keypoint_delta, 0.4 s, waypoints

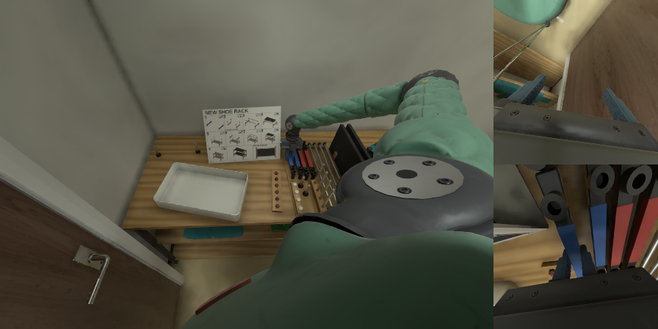R 239 803 719, 1 97 -26, 100 0 4, 18. L -301 955 -185, -25 87 42, -90 -5 -44, 110. Base. Head -38 50. Camera 1652, 0 77 64, 100 0 0

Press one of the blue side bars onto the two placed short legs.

R500336500518501501482501499 L500500499 B500500500 E501500
